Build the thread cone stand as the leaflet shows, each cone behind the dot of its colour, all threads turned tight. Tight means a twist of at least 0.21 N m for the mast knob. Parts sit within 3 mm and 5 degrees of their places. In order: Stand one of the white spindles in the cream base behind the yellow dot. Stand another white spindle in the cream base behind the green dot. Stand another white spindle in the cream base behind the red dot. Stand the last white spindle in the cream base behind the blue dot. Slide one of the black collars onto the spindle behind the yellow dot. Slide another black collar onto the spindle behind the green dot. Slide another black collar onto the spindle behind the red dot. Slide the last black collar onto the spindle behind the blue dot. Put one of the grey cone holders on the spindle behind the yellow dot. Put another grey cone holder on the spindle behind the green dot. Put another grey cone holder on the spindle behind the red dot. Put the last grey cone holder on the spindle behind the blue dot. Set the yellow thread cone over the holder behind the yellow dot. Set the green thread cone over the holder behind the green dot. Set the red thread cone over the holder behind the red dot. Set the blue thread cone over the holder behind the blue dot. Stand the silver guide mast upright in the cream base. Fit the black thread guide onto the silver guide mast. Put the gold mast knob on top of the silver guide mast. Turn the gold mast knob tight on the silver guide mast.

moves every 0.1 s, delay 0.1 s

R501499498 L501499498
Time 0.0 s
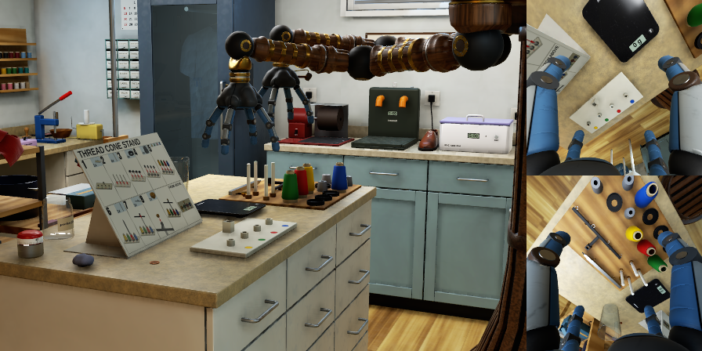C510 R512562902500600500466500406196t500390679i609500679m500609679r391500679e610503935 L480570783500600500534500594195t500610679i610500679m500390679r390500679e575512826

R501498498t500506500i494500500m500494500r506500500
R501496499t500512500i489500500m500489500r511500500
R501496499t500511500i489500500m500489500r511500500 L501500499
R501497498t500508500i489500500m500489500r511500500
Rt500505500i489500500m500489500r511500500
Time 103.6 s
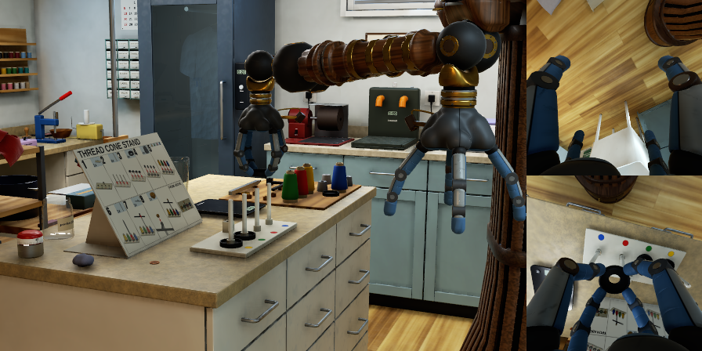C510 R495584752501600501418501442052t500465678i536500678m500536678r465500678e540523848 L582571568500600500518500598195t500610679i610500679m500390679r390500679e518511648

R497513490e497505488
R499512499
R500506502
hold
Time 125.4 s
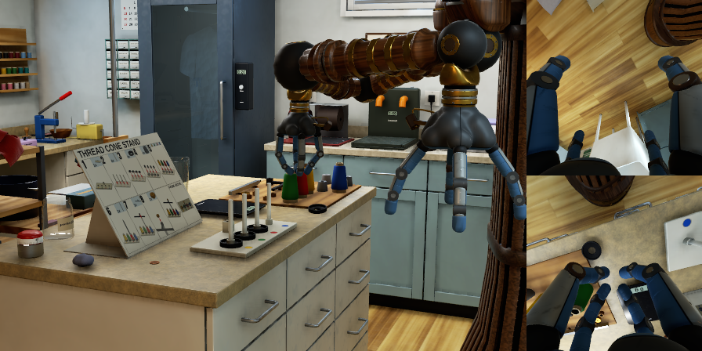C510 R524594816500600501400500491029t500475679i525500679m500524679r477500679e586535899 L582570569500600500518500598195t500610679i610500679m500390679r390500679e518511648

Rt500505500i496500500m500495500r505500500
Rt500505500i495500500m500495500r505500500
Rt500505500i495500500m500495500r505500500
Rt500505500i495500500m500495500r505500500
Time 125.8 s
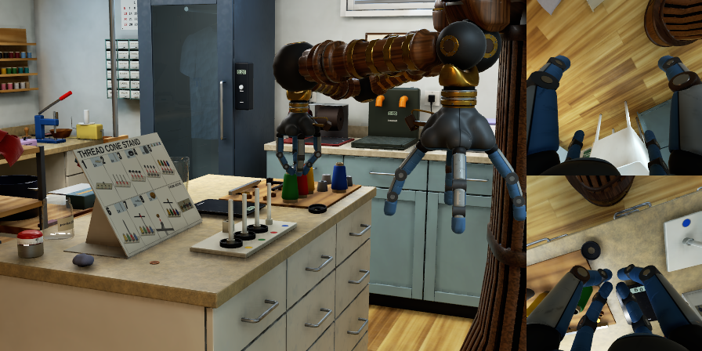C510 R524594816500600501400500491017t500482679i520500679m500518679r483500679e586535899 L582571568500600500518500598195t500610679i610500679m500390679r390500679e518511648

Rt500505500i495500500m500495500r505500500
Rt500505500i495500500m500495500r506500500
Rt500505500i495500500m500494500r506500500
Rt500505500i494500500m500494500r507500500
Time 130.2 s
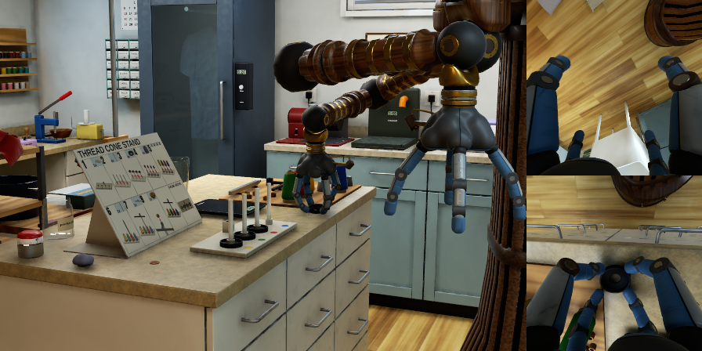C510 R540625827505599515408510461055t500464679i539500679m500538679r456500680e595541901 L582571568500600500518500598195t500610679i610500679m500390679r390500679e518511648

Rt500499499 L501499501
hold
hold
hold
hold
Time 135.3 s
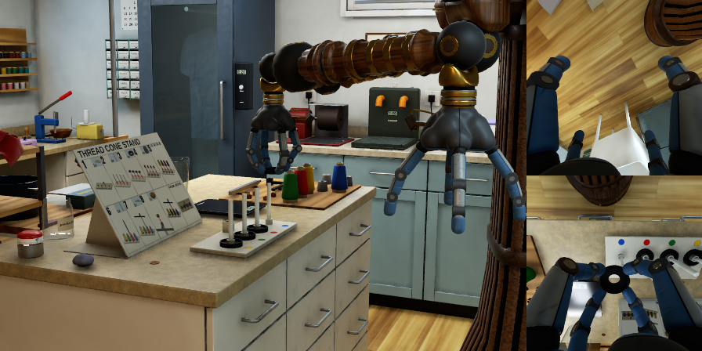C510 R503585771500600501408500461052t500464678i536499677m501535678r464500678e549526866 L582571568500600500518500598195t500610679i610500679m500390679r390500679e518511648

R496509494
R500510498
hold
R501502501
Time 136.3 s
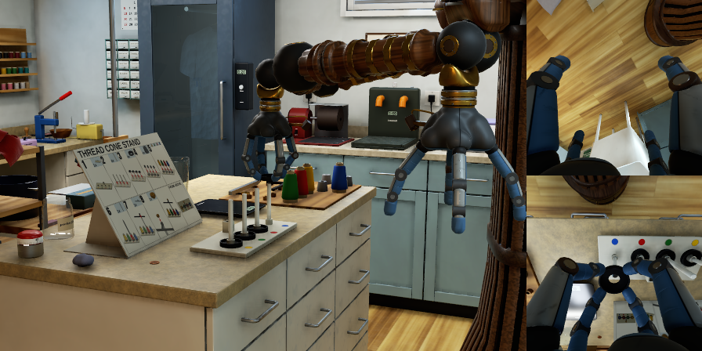C510 R502589768499600500408500461052t500464678i536499677m501535678r464500678e548528862 L582571568500600500518500598195t500610679i610500679m500390679r390500679e518511648

R501499501
hold
R501503501
R500509500
R500518500
R501527500
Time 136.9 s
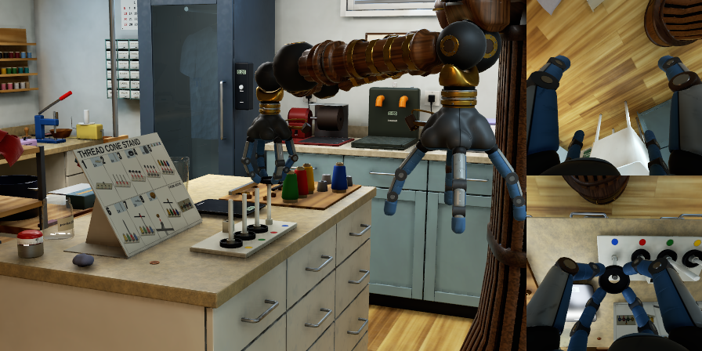C510 R501592768500600500408500461052t500464678i536499677m501535678r464500678e548529861 L582571568500600500518500598195t500610679i610500679m500390679r390500679e518511648

R501536501e505516499
R502540501t501513494r506498498e505518497
R501535501e505517497
R502527501e504514497
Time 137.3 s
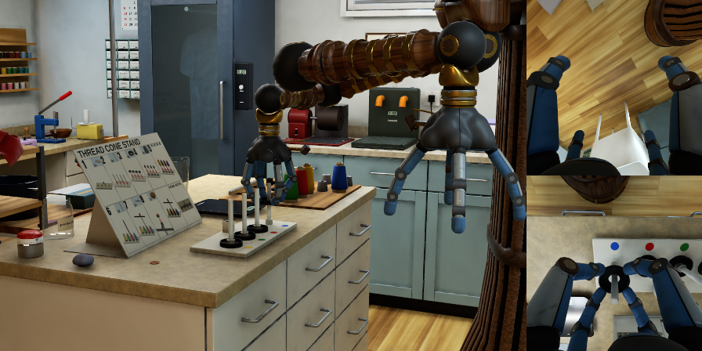C510 R501609768500600500408500461052t500464678i536499677m501535678r464500678e550536861 L582571568500600500518500598195t500610679i610500679m500390679r390500679e518511648

R502518501e503510498
R502514500e502508498
R501512500e501506497
R501511501e501505497
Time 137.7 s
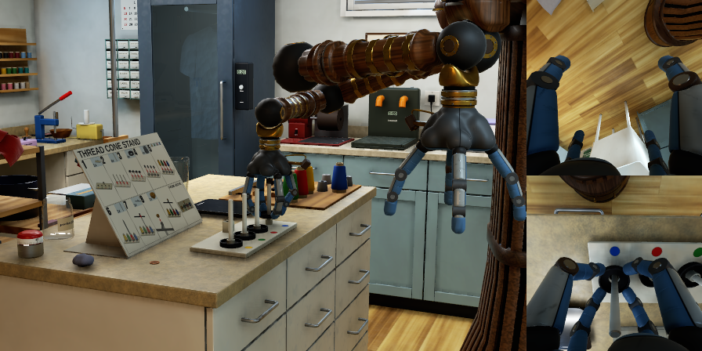C510 R501617768500600500408500461052t500464678i536499677m501535678r464500678e551541860 L582571568500600500518500598195t500610679i610500679m500390679r390500679e518511648

R501510501
R501509501
R501506500
hold
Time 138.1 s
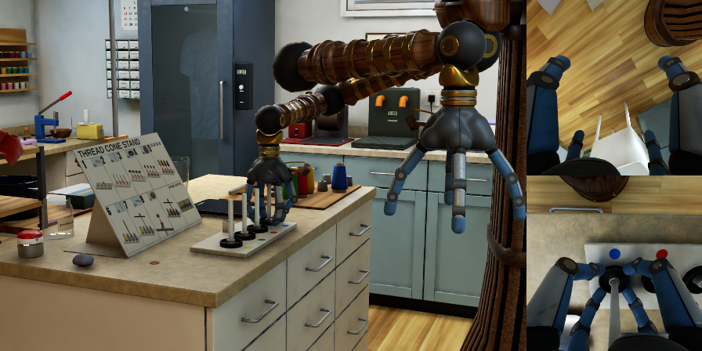C510 R501622768500600500408500461052t500464678i536499677m501535678r464500678e552543859 L582571568500600500518500598195t500610679i610500679m500390679r390500679e518511648

Rt501512495
hold
Rt501510496i487501495m503487494r505498498
Rt500504498i495500498m501495498r502499499
Rt500499500i501500500m500501500r499500500
Rt500499500i501500500r499500500
Rt500499500i501500500m500502500r498500500
Rt500498500i502500500m500502500r498500500
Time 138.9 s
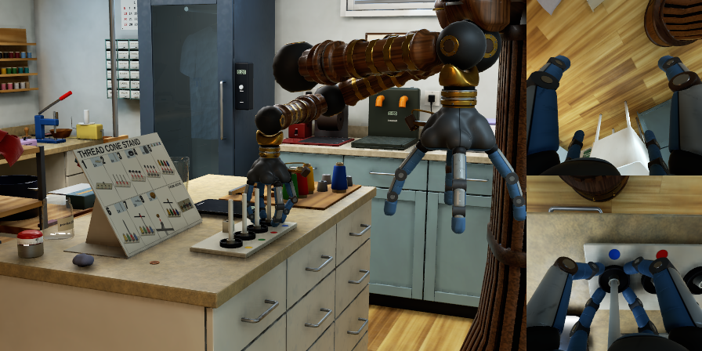C510 R501622768499600500408500461055t500463678i538499678m500537678r462500678e552543859 L582571568500600500518500598195t500610679i610500679m500390679r390500679e518511648

Rt500495500i505500500m500506500r495500500
Rt500492500i506500500m500509500r494500500
Rt500492501i505501501m500509501r495500501
Rt500494501m500507501
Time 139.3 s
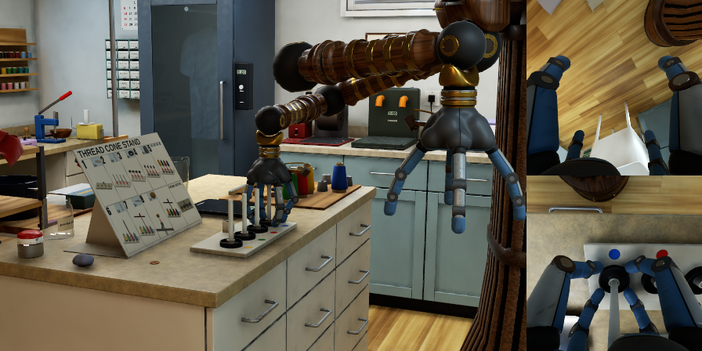C510 R501622768500600500408500461065t500458678i542499678m500542678r458500678e552543859 L582571568500600500518500598195t500610679i610500679m500390679r390500679e518511648

R502499501t500496501m500505501
R502495501m500502500
R501488501t500504499i495500499m500494499r505500499
R501476502t500509498i490500497m500487497r510500497
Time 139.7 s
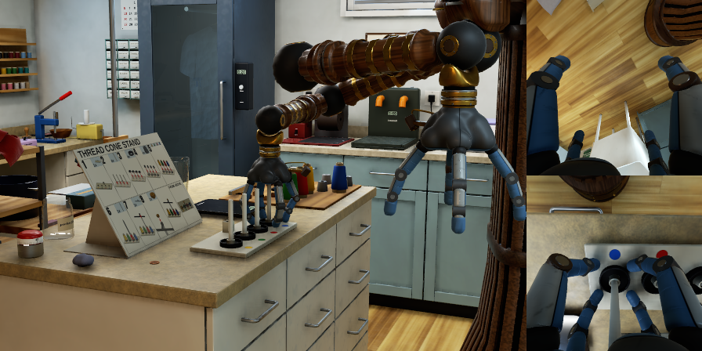C510 R501621768499600500408500461077t500452679i544500679m500548679r455500679e552543859 L582571568500600500518500598195t500610679i610500679m500390679r390500679e518511648

R503465504t500501500i502500500m500499500r498500500e496483506
R506457512t500498501m500503501r495500501e499479513
R511454522t500500501i502500502m500501502r499500502e504478521
R517461535t500508501i492500501m500492501r508500501e514482532
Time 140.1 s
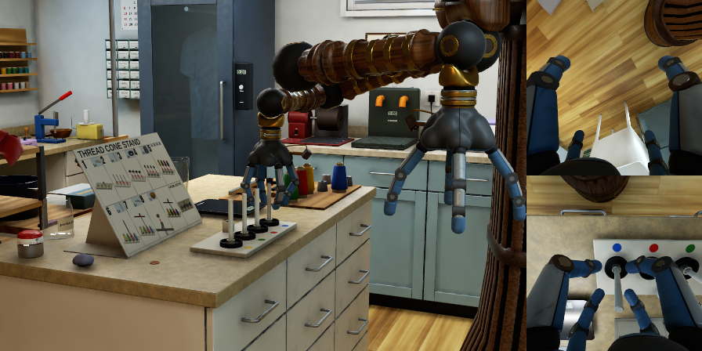C510 R502607770499600500408499461069t500455678i543500678m500543678r457500678e552536863 L582571568500600500518500598195t500610679i610500679m500390679r390500679e518511648

R523471547t500509500i493500500m500492500r507500500e525488540
R526481556t500504499i495500498m500493498r506500498e535494545
R529490559t500502500i499500500m500498500r502500500e541497545
R530494560500501499500t500502499i498500499m500498499r502500499e546497544
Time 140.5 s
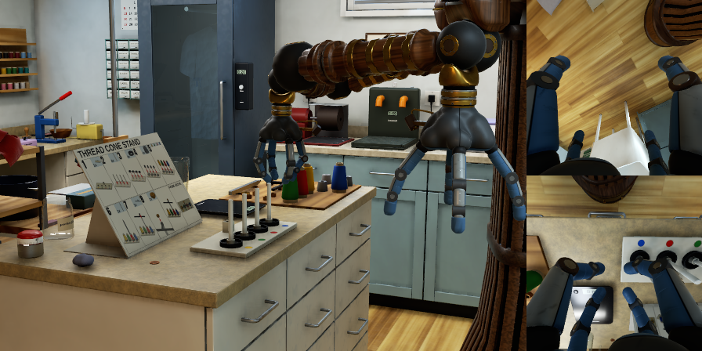C510 R511594789498600500408498461054t500463679i537500678m500536679r464500679e562531881 L582571568500600500518500598195t500610679i610500679m500390679r390500679e518511648

R529495560t500507498i492500498m500492497r508500497e550497542
R529495561t500501500i500500501m500499500r501500500e552495538
R529495561i501500501m500500501r500500501e555494535
R530495561t500503499i495500498m500495498r505500498e557492531
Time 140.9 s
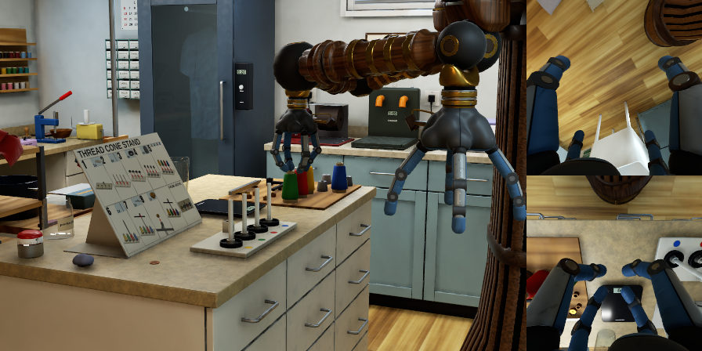C510 R523591815498600499408498462045t500467677i532500677m500531677r469500677e585529900 L582571568500600500518500598195t500610679i610500679m500390679r390500679e518511648

R530495561t500499500i500500501m500501500r499500500e558493526
R529494561t500504499i494500498m500495498r505500498e559492522
R529494560t500507497i490500495m500490496r510500496e559490518
R529495560t500510496i485500493m500486494r514500494e558488514
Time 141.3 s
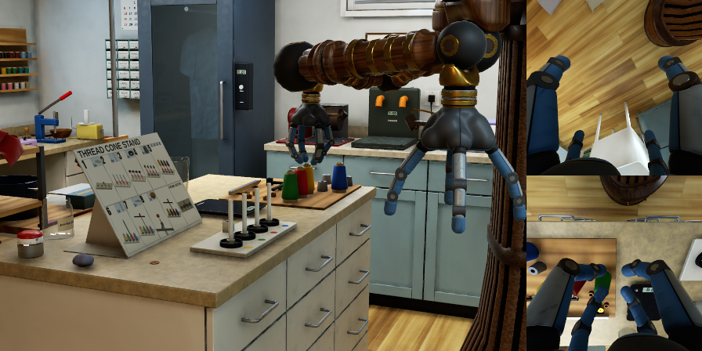C510 R535589842499600499408498461044t500467678i532500678m500531677r470500677e613526913 L582571568500600500518500598195t500610679i610500679m500390679r390500679e518511648

R529495560t500497501i504500502m500505502r495500502
R529494560t500493504i511500506m500511506r488500506
R529494559501500499500t500493504
R529494559m500505502r495500502e548488500
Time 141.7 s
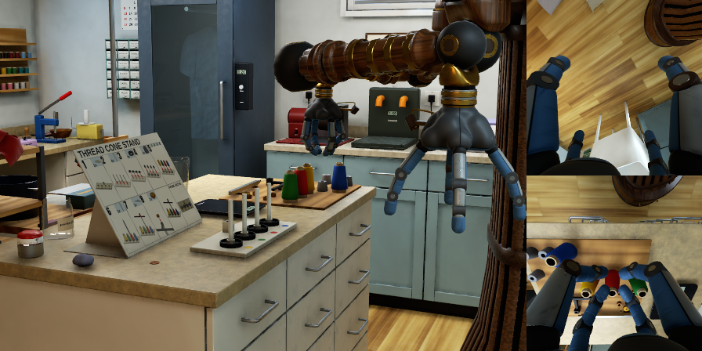C510 R547586869499600499408499461039t500469677i528500677m500528677r472500677e640522919 L582571569500600500518500598195t500610679i610500679m500390679r390500679e518511648

R529494559e545487498
R529494559e541489496
R529494559e536492494
R528494558e530491494
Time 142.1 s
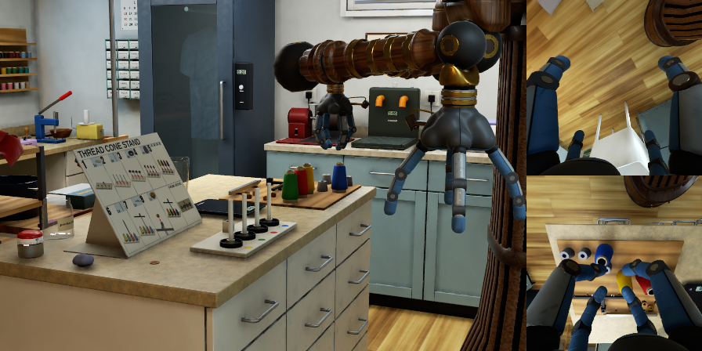C510 R560584895499600499408499461047t500467679i533500679m500533679r467500679e662518918 L582571569500600500518500598195t500610679i610500679m500390679r390500679e518511648

R528495557e526491494
R525500550e520497494
R520508540e514501495
R514520527501501499500
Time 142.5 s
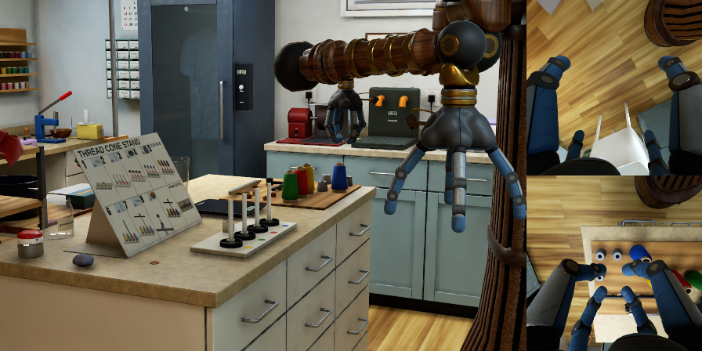C510 R571583920500600499408499461047t500467679i533500679m500533679r467500679e675515915 L582570569500600500518500598195t500610679i610500679m500390679r390500679e518511648

R508527516
R504524507501500500500
R502516501
R501507498
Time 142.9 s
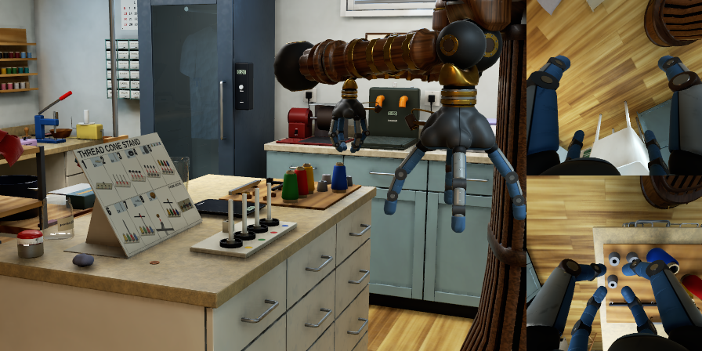C510 R575593929500600499408500462047t500467679i533500679m500533679r467500679e678520913 L582571569500600500518500598195t500610679i610500679m500390679r390500679e518511649

hold
hold
hold
hold
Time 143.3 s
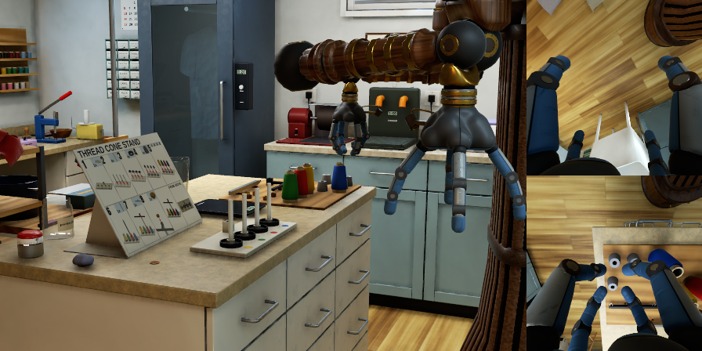C510 R575595929500600500408500462047t500467679i533500679m500533679r467500679e678521913 L582571569500600500518500598195t500610679i610500679m500390679r390500679e518511648

hold
hold
R501499499
hold
R501499499
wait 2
R500504499
R500509499
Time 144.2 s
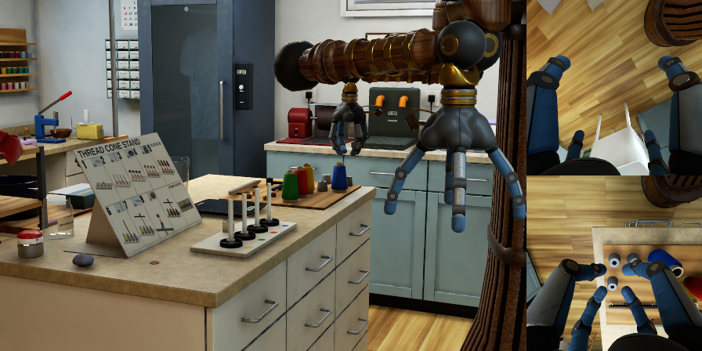C510 R575595929500600500408500462047t500467679i533500679m500533679r467500679e678521913 L582571569500600500518500598195t500610679i610500679m500390679r390500679e518511648

R500518499
R500526499e496512499
R500535499e495515498
R501538500e495518497
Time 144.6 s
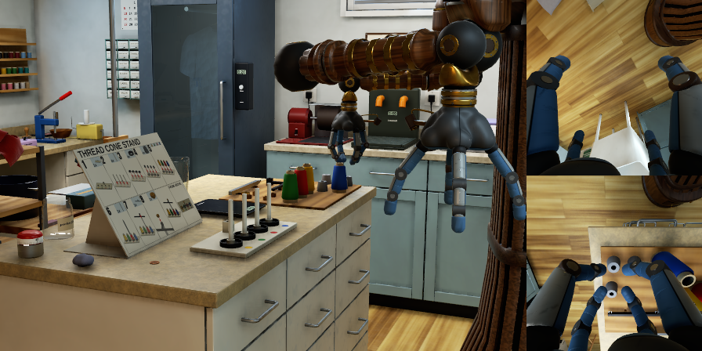C510 R574605929500600500408500462047t500467679i533500679m500533679r467500679e677525912 L582571569500600500518500598195t500610679i610500679m500390679r390500679e518511648

R501535499
R501528499
R501518499
R501511499
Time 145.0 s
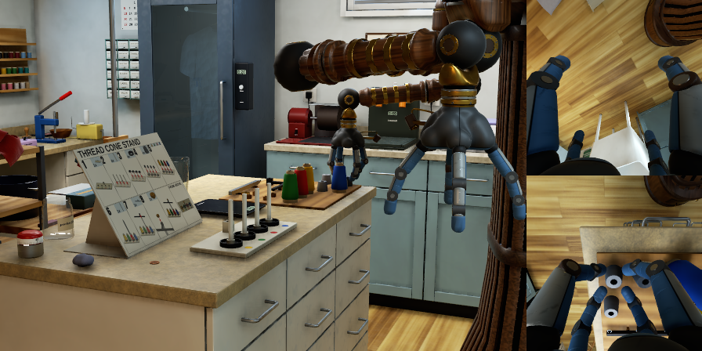C510 R574619928500600499408500462047t500467679i533500679m500533679r467500679e676533911 L582570569500600500518500598195t500610679i610500679m500390679r390500679e517511648

hold
hold
R501499500t500503500i497500500m500498500r502500500
Rt500506500i495500500m500495500r505500500
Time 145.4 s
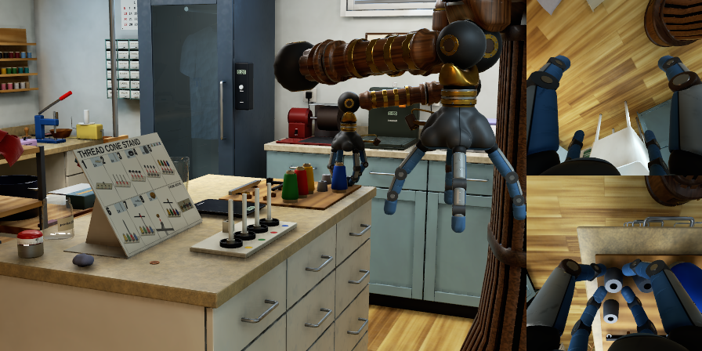C510 R574621928500600500408500462047t500467679i533500679m500533679r467500679e676534910 L582571569500600500518500598195t500610679i610500679m500390679r390500679e518511648

Ri495500500
R501499499t500506500i494500500m500495500r505500500
Rt500506500i494500500m500495500r505500500
Rt500506500i494500500m500495500r505500500
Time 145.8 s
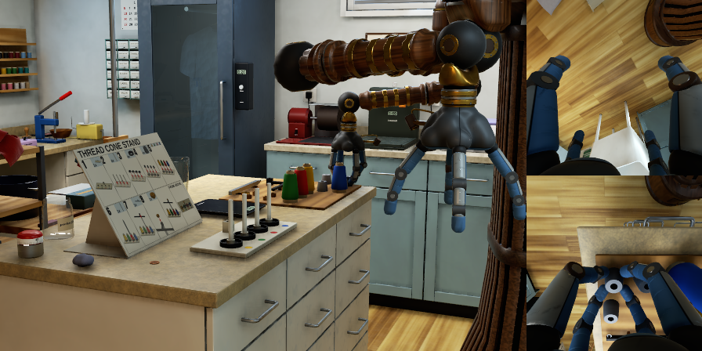C510 R574621928500600500408500462034t500474679i527500679m500528679r472500679e676534910 L582571569500600500518500598195t500610679i610500679m500390679r390500679e517511648

Rt500501500i494500500m500499500r505500500
Rt500504498i495500498m500495498r504500498
Rt500509495i489500493m500488494r511500494
Rt500513493i483500489m500482490r517500490
Rt500513493i482500490m500482490r518500490
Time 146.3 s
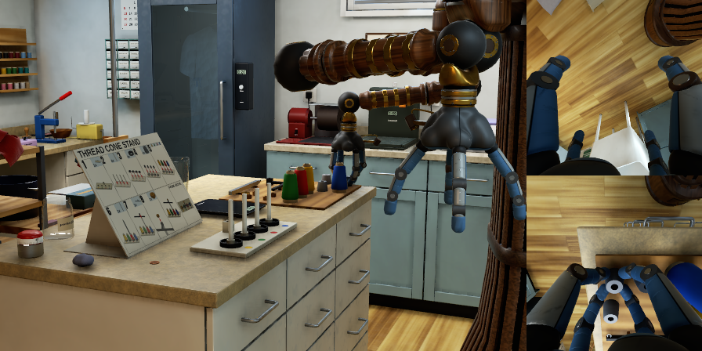C510 R574621928500600500408500462029t500477679i524500679m500526679r475500679e676534910 L582571569500600500518500598195t500610679i610500679m500390679r390500679e517511648

Ri483500491
Rr517500491
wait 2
R501494500
R501486500
